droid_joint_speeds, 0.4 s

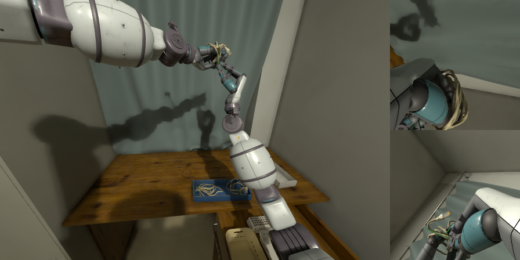R joints 64 13 -19 99 -106 -21 -154, 796 -113 802, 38 63 68, 32 -78 54, 0, tips 20 52 153, 25 65 155, 9 56 78. L joints 151 26 -121 87 157 -2 102, 839 -120 862, 20 -94 28, -82 0 57, 0, tips 17 -59 150, 30 -59 153, 4 -66 155. Torso joints 520. Base. Head 0 23. Camera 179 -1 770, 92 0 -39, 0 -100 0

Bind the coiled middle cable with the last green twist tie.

[0.08, 0.01, 0.05, -0.08, -0.67, -0.05, -0.39, 1.00, 0.000, 0.000, 0.000, 0.000, 0.000, 0.000, 0.000, 0.000, 0.000, -0.08, -0.03, 0.19, -0.20, -0.53, -0.34, 0.42, 1.00, 0.000, 0.000, 0.000, 0.000, 0.000, 0.000, 0.000, 0.000, 0.000, -0.001, 0.000, 0.000, 0.000, 0.00, 0.00]
